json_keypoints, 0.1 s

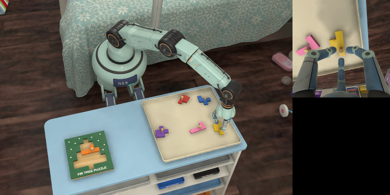R 536 382 53, 1 0 -100, 74 67 1, 31, tips 0 -23 146, 20 12 146, -20 12 146. Base. Camera 1436 -276 1453, -63 18 -75, 27 96 1
{"arm": {"points": [534.5, 382.6, 173.3, 516.9, 365.3, 53.1, 554.3, 399.5, 53.4], "thumb": [0.0, -23.2, 146.4], "index": [20.2, 11.5, 146.2], "middle": [-20.2, 12.0, 146.2]}, "base": [0.0, 0.0, 0.000]}

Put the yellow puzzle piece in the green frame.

{"arm": {"points": [534.9, 381.7, 169.4, 518.1, 365.4, 49.2, 554.2, 398.3, 49.7], "thumb": [0.0, -20.8, 146.4], "index": [18.3, 10.6, 146.2], "middle": [-18.7, 11.0, 146.2]}, "base": [0.1, -0.1, 0.000]}
